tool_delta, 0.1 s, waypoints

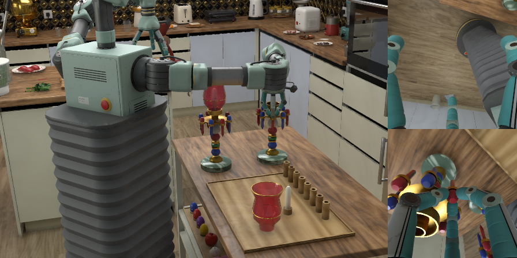R 290 659 1948, 0 100 0, -94 0 -35, 13, tips 0 -14 146, 13 8 146, -13 7 146. L -201 434 2174, 0 100 0, 83 0 -55, 142, tips 0 82 147, 71 -41 147, -71 -41 147. Base. Camera 883, -1 34 94, 100 4 0

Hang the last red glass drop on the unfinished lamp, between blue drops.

R500500503500500500487t500508497i488494493m512494494 L500500500500500500500 B500500500
